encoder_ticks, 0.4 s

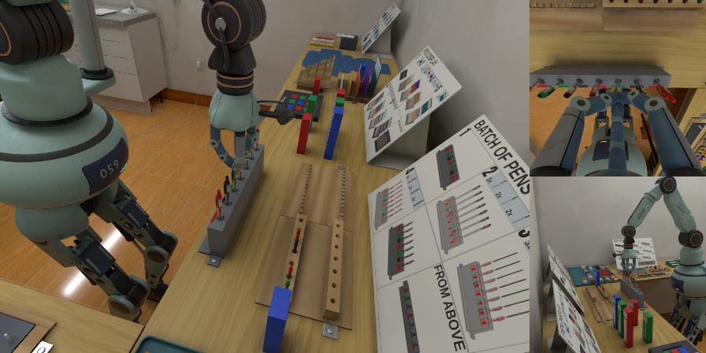R joints 4 19 119 1 35 115, 402 -29 940, 0 0 -100, -50 -86 0, 1, tips 0 -8 146, 8 5 146, -7 3 146. Torso joints 287. Base. Camera 548 -459 1270, -15 77 -62, 97 24 6
2095,2260,3407,2060,2444,3359,1,0,-8,146,8,5,146,-7,3,146,287,0,0,2048

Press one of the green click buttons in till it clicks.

2095,2250,3405,2059,2456,3360,0,0,-2,143,-1,-1,140,4,-1,140,287,0,0,2048
